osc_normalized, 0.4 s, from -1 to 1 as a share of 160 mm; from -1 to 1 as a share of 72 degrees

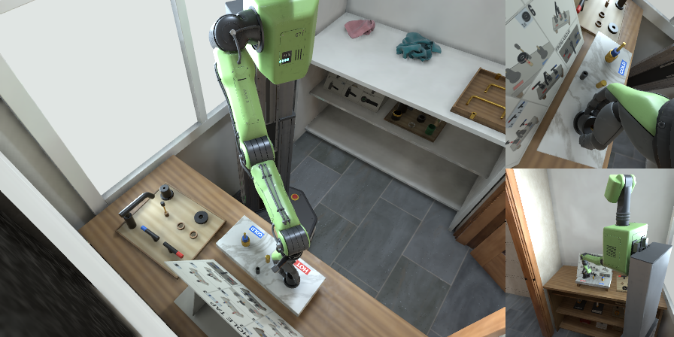R 583 -172 120, 48 21 -85, -81 -27 -52, 40, tips 14 18 124, 24 70 125, 6 75 125, -10 43 56. Camera 915 -377 1160, -59 18 -79, 33 94 -3

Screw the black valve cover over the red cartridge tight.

[-0.001, 0.005, 0.000, -0.005, 0.003, -0.063, 0.48, -0.001, -0.031, 0.011, -0.001, 0.009, 0.003, -0.001, 0.007, 0.003, 0.000, 0.000, 0.000]
